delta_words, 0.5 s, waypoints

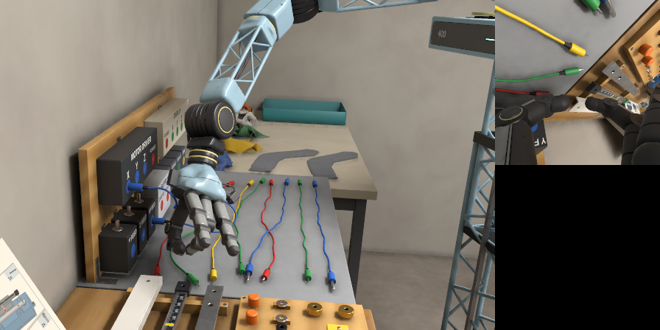R -105 466 899, -13 82 -56, 56 -41 -72, 23, tips 0 -24 158, 30 124 158, 0 22 160, -30 124 157. Base. Camera 529, 1 30 95, 100 -4 0

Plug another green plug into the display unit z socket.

R right 5 away 9 tipaway 7 ccw 21 tipleft 4 close 1t500499500i500502498m500500500r500500500 B500500500
